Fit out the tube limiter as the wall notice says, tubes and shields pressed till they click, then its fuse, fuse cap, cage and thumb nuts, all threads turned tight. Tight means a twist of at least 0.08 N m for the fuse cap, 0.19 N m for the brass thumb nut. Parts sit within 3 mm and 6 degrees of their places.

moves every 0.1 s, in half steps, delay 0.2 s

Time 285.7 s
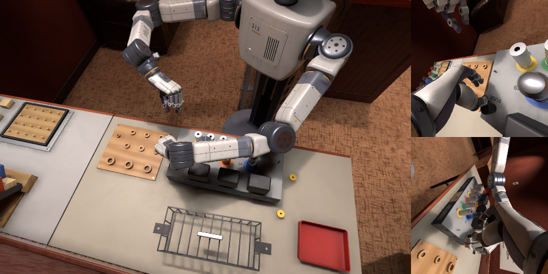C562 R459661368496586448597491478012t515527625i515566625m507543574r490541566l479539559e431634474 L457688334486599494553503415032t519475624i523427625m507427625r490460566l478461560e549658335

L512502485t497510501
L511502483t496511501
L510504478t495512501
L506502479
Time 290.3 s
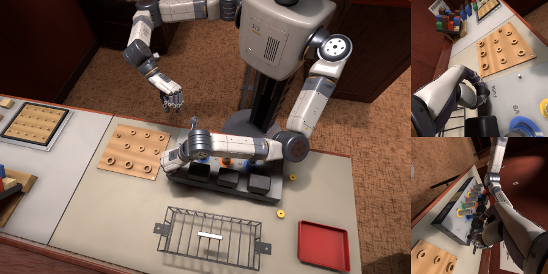C562 R459661368496586448597492478012t515527625i515566625m507543574r490541566l479539559e431634474 L460689324500600500600500503016t515470624i524439625m506439625r490460563l479461557e562667331

L497500501500536500500r500500497l500500498
L497500501500542500500
L499500502500544500500t499482494m500506497r500499497l500499498
L499500502500544500500
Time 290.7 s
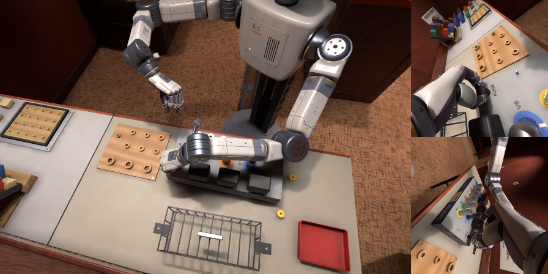C562 R459661368496586448597492478012t515527625i515566625m507543574r490541566l479539559e431634474 L460689324500600500599500485016t518470624i524439625m506440625r490460560l479460554e560665331

L499500502500544500500t496482494l500499498
L499500502500542500500r499499498
L499500502500542500500
L499498502500542500500
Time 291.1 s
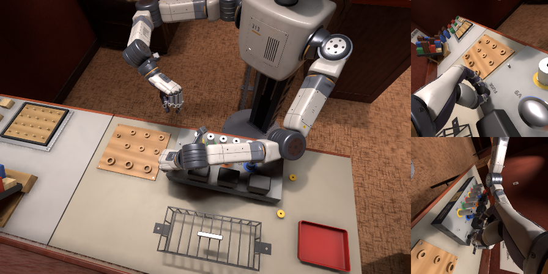C562 R459661368496586448597492478012t515527625i515566625m507543574r490541566l479539559e431634474 L460689324500600500591500458015t519470624i524439625m506440625r490459557l478459552e557662331

L499500502500544500500t494482494r500498499l500499499
L499500502500544500500
L499500502500536500500
Lt491482494m501504498
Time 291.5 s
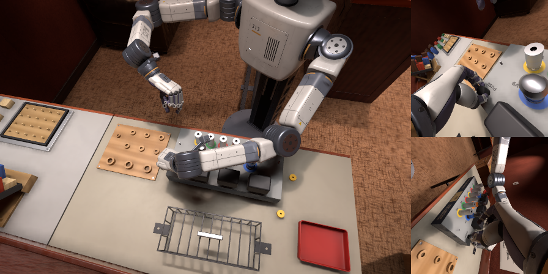C562 R459661368496586448597492478012t515527625i515566625m507543574r490541566l479539559e431634474 L460689324500600500576500435016t520470624i524438625m505441624r490457556l478458551e551657333

hold
hold
Lt495487496i499508498m500503499
Lt499496499i500503499m500501500
Lt501501500i500499500m500499500
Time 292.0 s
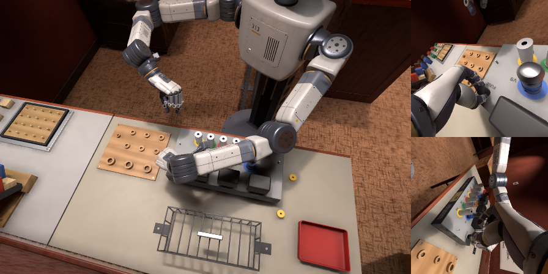C562 R459661368496586448597492478012t515527625i515566625m507543574r490541566l479539559e431634474 L460689324499600500570500428017t517471625i524437626m506441624r490457556l478458551e548655334

Lt501503500i500497500m500497500
Lt500504500i500495500m500495500
Lt499508500i500491500m500488501r500502504l500502504
Lt498506500l500501503
Lt499503500r500502507l501502506
Lt499500500i500499500r500500504l501500503
